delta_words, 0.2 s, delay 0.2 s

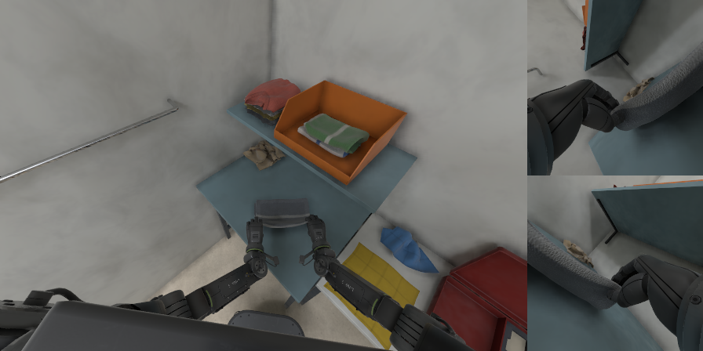R 188 754 363, -5 72 69, -6 -70 71, 3, tips 12 34 103, 18 50 106, 3 50 106, -10 49 101, -23 45 92. L -21 755 355, -1 72 70, 0 70 -72, 2, tips 16 -34 103, 18 -49 106, 3 -48 105, -10 -44 102, -23 -46 92. Base. Head 7 50. Camera 1605, 0 77 64, 100 0 0

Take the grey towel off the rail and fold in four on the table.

R right 1 down 35 near 35 tipnear 2 close 3t502511496i500492498m500495498r500500500l500500500 L right 2 down 35 near 35 tipnear 3 close 2t499490496i499508497m500503499r500499500l500500500 B500500500 E500500
